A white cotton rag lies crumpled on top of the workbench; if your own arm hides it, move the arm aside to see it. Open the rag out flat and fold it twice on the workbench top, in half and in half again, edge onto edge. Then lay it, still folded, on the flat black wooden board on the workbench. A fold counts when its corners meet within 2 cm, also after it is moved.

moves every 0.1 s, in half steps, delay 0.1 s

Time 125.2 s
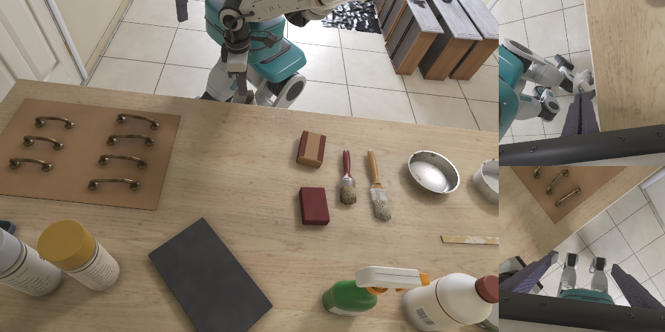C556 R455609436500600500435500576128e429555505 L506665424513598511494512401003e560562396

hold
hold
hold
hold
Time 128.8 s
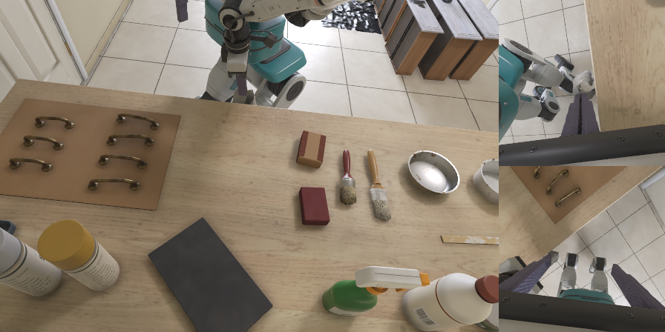C556 R455609436500600500435500576128e429555505 L506665424513598511494512401003e560562396

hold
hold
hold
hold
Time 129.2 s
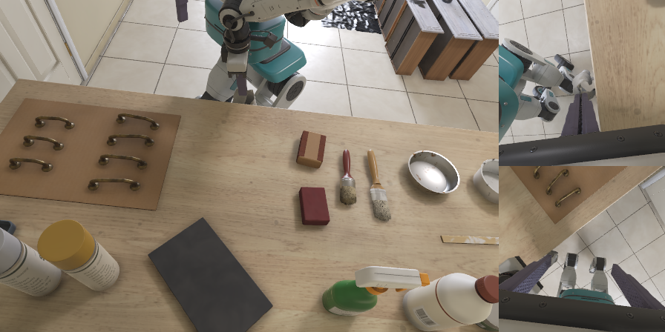C556 R455609436500600500435500576128e429555505 L506665424513598511494512401003e560562396

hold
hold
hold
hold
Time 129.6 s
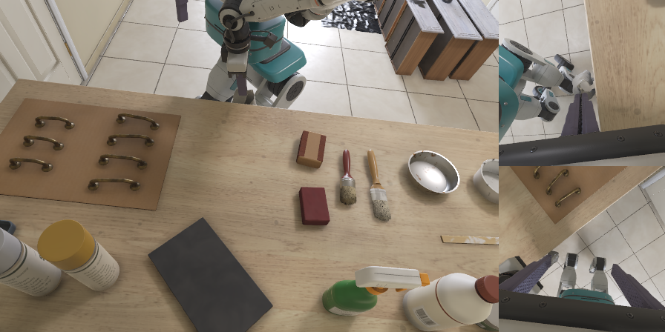C556 R455609436500600500435500576128e429555505 L506665424513598511494512401003e560562396

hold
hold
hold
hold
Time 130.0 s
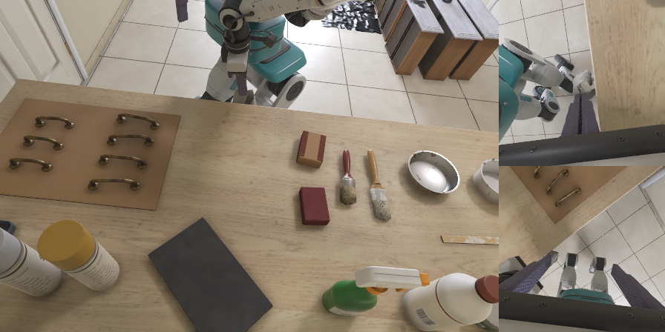C556 R455609436500600500435500576128e429555505 L506665424513598511494512401003e560562396

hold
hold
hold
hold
